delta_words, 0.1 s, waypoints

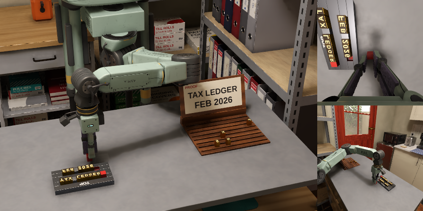R -212 952 1321, 0 100 0, -29 0 96, 16. Base. Camera 998, 0 51 86, 100 0 0

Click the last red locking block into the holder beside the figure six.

R down 5 tipaway 0 close 7 B500500500
